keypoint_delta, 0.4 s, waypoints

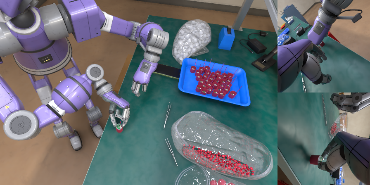R -75 663 343, -5 70 -71, 100 -1 -8, 7, tips 15 31 124, 15 62 125, 7 44 66, -10 42 59. L 11 619 496, 0 100 0, 48 0 88, 44, tips 15 -17 124, 24 -76 125, 7 -76 125, -10 -40 66. Camera 1453, 1 80 61, 100 -1 0

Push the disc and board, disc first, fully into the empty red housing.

R500504500507499499493499501t501506499i501494498m500500500r500500499 Lt500500500i500500500m500501500r500500500
